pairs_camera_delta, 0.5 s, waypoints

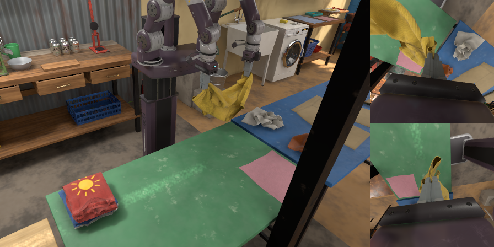R 85 -170 1193, -6 83 55, -60 -47 65, 5. L 314 -254 1345, -5 84 54, 55 -42 72, 3. Base. Camera 1709, 6 -84 -55

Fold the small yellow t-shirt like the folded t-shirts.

R: position x=+3 y=-39 z=-25 grip=-2 | L: position x=+3 y=-39 z=-26 rotation rx=+0.0 ry=-0.1 rz=+0.0 grip=-3 | base forward=+0 left=+0 turn_left=+0.0
